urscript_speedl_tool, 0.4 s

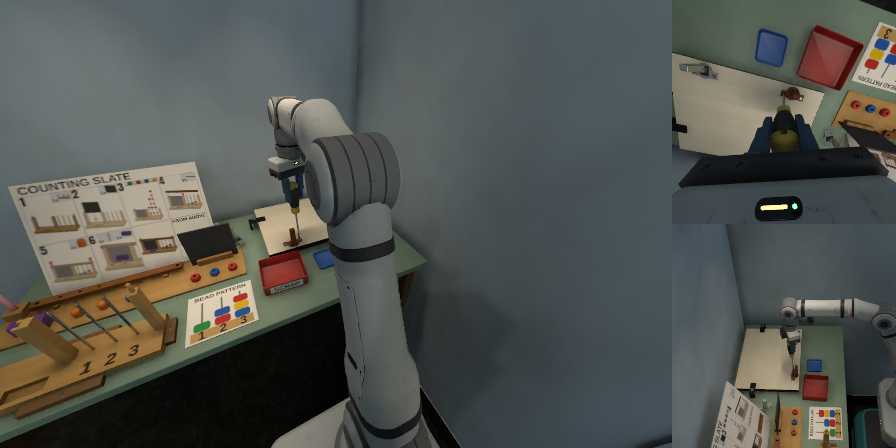R -124 317 593, -1 100 -1, -70 -1 -71, 31. Base. Camera 515, 0 58 82, 100 0 0

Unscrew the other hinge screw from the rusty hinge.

speedl(in_tool([-0.001, 0.002, 0.000, -0.02, 0.01, -2.14]), a=5)
rq_move(254)
set_base([0.000, 0.000, 0.000])
